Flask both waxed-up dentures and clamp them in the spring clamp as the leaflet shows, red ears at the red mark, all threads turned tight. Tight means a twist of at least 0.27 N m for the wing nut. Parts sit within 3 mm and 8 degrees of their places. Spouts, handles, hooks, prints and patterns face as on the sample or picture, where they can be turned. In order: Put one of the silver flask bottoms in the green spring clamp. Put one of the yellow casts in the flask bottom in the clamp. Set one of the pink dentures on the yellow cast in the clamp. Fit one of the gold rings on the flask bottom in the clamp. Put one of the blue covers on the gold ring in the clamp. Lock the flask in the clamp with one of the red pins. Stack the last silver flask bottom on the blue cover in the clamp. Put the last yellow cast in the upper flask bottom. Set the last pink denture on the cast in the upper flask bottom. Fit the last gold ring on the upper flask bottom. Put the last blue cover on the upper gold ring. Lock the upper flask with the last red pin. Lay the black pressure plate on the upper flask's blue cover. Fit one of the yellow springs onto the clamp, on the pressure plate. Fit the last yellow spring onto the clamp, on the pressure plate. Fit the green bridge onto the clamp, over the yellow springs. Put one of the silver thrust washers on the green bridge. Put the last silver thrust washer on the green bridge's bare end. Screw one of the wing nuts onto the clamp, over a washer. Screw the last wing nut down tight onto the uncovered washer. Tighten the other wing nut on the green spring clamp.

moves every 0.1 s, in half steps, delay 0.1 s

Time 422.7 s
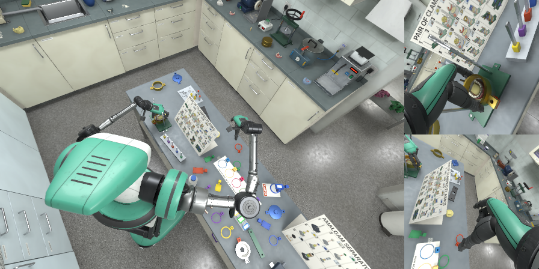C562 R569724380499600500487500599072t515488623i515606623m506544574r490540566l479539559e569703278 L455789433500599514400501493080t515504625i523407628m506410626r490457556l478458551e371744370

Lt500488502i500501500m500510500
Lt500496501m500503500
Lt500501500i500499500m500499500
Li500498500
Lt501500500m500498500
Lt500501500m500498500
hold
Li500498500
hold
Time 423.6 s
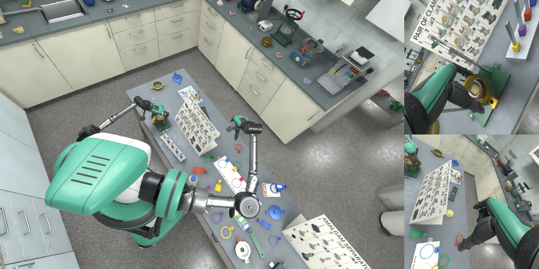C562 R569724380499600500487500599071t515488623i515604624m506544574r490540566l479539559e569703278 L455789433499599514400500493086t515507625i523406628m506407626r490457556l478458551e371744370

hold
Li500496499m500496500r500501502l500501501
Li500495499m500491500r500502506l501502505
Lt500501500i500495499r500501505l500501504
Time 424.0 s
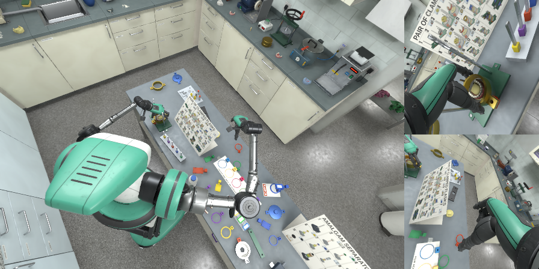C562 R569724380499600500487500599071t515488623i515604624m506544574r490540566l479539559e569703278 L455789433499599514400500493089t515507624i523402627m506404626r490458557l478459552e371744370

Lr500501503l500501503
Lr500500502l500500502
Li500499500r500500502
R502498498500502500500t500507501i500497501 L500496500t500501500r500500502l501500502
R511498485500510500500t500513501i500492501 L500478500498498500500r500500502
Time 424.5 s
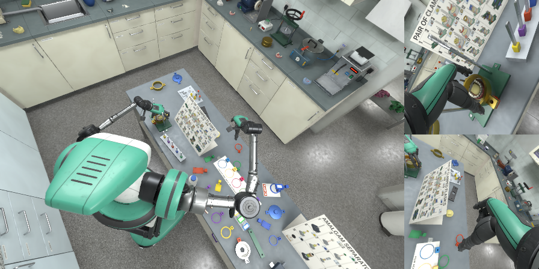C562 R569724380499600500487500599069t515490623i515604624m506544574r490540566l479539559e569703277 L455788433499599514400500493095t515508624i523399626m506398626r490459563l478460557e371744370

R524496467500518500500t500514500i500488501 L500454500498496500500r500500502l500500502
R542490443500534500500t500512495i500490500e475392418 L500420500498490500500r500500502l500500502
R559488420502548500500t500512488i500494498e456382405 L498392500498482500500
R572486402502556500500t501512484i500493490e442394404 L484374499496474500500r500501501
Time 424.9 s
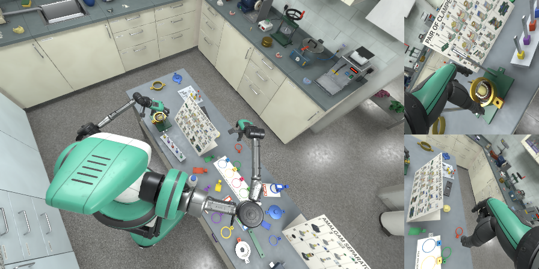C562 R575723372499600499505501600046t516506622i515590626m506544574r490540566l479539559e567691268 L455777433499599512401500488095t515509624i523399626m506398626r490459565l478460559e370742371

R579488397500560500500t501509487i501489482 L464374500496470500500
R581488395500564500500t501510493i501490484 L434388500494468498500
R581494395500566500500t499503498i501491492 L406406500494468498500e430462492
R579506397500566500500t500505499i500497498 L384424501494468498500
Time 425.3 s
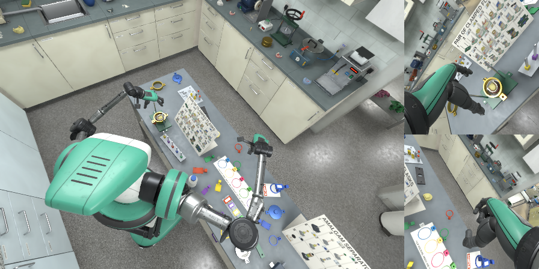C562 R594721348499600501552499585025t517520607i516576608m506544574r490540566l479539559e551669247 L442751433498600509407501464095t515509624i523399626m506398626r490460566l478460559e360733373

R577518399498568500500i500495500 L376434500494468498500
R577534401498570500500 L372446500494470500500
R576548405498570500500t500498500i500499499 L370450500494472500500
R572564410498568500500t500501500i501497499m500500499r500500499 L368452499494472498500
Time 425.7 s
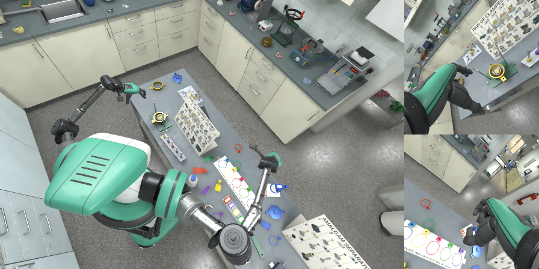C562 R608726330499600501583500555020t517522606i517572608m506544574r490540566l479539559e544663244 L420739433497600505415501447095t515509624i523399626m506398626r490460566l478460559e347727368

R565576418498568500500t500499500i500499500m500500501r500500499 L370452500496472498500
R561588424498566500500i500498500m500499500 L372452500496472498500
R559596430496566500500t500504499i500495499m500500498r500500498l500500499 L378454500496474498500
R555600431496564500500t500501500i500501500m500500499r500500501l500500501 L396460499496478498500
